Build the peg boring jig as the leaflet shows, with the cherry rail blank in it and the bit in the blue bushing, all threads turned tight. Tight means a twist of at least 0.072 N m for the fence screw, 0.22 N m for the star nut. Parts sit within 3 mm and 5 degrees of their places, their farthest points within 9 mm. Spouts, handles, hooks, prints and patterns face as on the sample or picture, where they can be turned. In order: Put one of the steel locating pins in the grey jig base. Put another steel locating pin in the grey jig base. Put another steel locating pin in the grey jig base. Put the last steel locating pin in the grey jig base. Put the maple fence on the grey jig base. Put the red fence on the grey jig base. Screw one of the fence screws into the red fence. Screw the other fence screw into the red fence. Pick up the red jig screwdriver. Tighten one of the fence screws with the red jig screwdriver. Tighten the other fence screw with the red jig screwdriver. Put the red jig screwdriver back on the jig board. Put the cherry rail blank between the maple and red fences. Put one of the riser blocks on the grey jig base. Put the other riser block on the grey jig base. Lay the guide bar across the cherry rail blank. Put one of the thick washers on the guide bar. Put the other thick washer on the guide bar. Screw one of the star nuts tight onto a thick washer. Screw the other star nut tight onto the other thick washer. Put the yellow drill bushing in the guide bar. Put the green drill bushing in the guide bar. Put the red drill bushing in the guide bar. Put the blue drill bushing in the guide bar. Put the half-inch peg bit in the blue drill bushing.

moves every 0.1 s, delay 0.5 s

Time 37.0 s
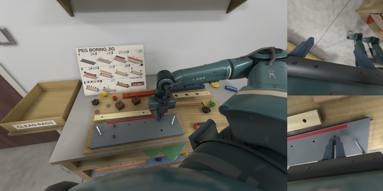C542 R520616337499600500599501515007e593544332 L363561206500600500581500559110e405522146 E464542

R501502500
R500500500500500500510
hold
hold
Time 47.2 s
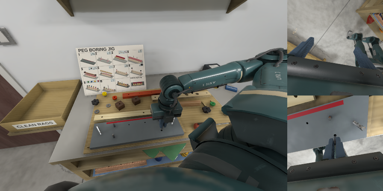C542 R522613324499600500599501516007e596544329 L363561206500600500581500559110e405522146 E464542

R500506500500500499500
R501505500
R501504500
hold
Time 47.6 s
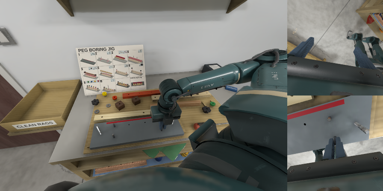C542 R522616324499600500599501516007e596544330 L363561206500600500581500559110e405522146 E464542

hold
R500502500
R500501500500500500510
hold
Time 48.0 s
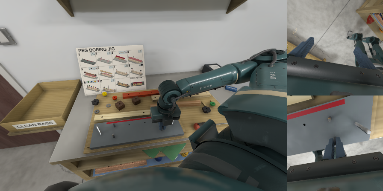C542 R522617324500600501599500516007e595544330 L363562206500600500581500559110e405522146 E464542

R500500500
hold
R500498500
R500494500
R500489500
R500488500
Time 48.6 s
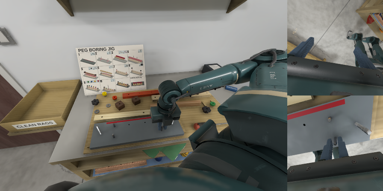C542 R522617324500600501599500516017e595544330 L363561206500600500581500559110e405522146 E464542

R500489500
R501494499499500500500
R500498500
hold
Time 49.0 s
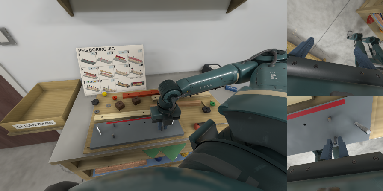C542 R522616324500600501599500516017e595544330 L363561206500600500581500559110e405522146 E464542

R500500500500500500483
R500500500
hold
hold
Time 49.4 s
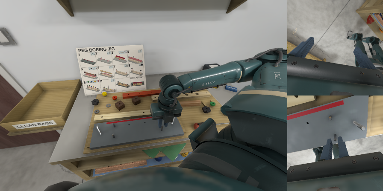C542 R522612323500600500599500516017e596544329 L363561206500600500581500559110e405522146 E464542

hold
R500502500
R500505500
R500506500
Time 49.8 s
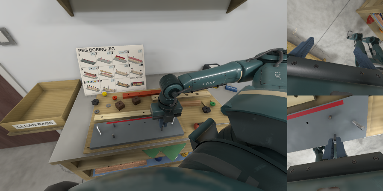C542 R522612324500600500599500516004e596544329 L363561206500600500581500559110e405522146 E464542

R501505500
R501507500
R502509500
R502510500499500499500
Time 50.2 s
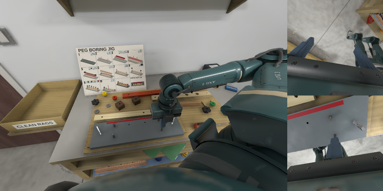C542 R522612324500600500599500516000e596544329 L363561206500600500581500559110e405522146 E464542

R502512500
R502513499
R502512499
hold
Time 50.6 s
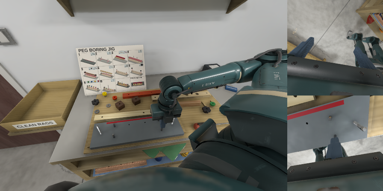C542 R522613324499600500599501516000e596544330 L363562206500600500581500559110e405522147 E464542

hold
hold
R500501503499504499500
R495493506500510500500
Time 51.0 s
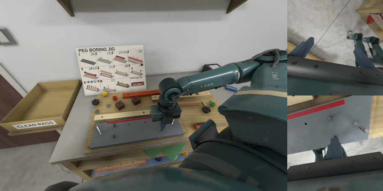C542 R522615324500600500599500516000e596544330 L363562206500600500581500559110e405522147 E464542

R484487510501521500500e485491512
R474485511501530500540e475489519
R465490514500536500540e464488524 Le500500500
R460496517500537500540e460491524
R458498520500538500533e457492522 Le501496500
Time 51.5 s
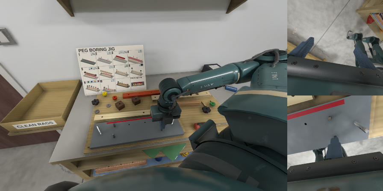C542 R522615324500600500599500514000e595544330 L363562206500600500581500559110e405522146 E464542

R457499520500538500500e458495518
R457498520500538501500e458495515 Le501496500
R457499520500537501500
R457498521501537501500
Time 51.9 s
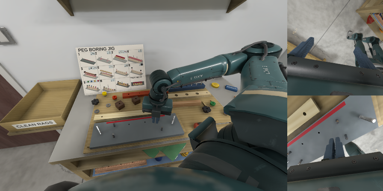C542 R512610329500600501597500475009e586540337 L363561206500600500581500559110e405522146 E464542

R459500520501536500500
R465499517500531500500
R474499512500524500500
R486499507501513501500
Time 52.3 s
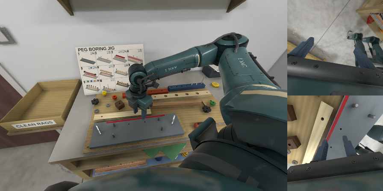C542 R494608337500600500569500428042e567537345 L363561206500600500581500559110e405521146 E464542

hold
hold
R500500500500500500500
R500500500
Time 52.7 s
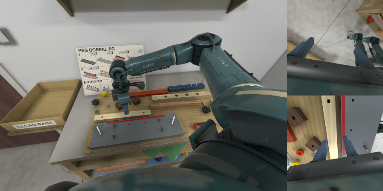C542 R477608345500600500525500403042e551538348 L363561206501600500581500559110e405521146 E464542

R500502500
R501513500
R501525500e498509501
R501530500e496510501 Le499502500
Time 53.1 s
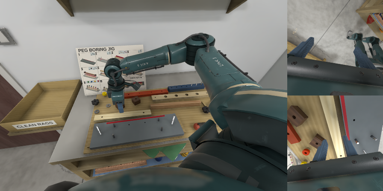C542 R474608347499600500514500401042e547538348 L363561206500600500581500559110e405521146 E464542

R501528499
R501525499
R499520500
R500513500
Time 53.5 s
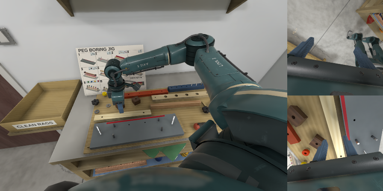C542 R474610347500600500514500401042e547539348 L363561206500600500581500559110e405521146 E464542

R500505500
hold
R500500500500500500460
R500500500500500500460
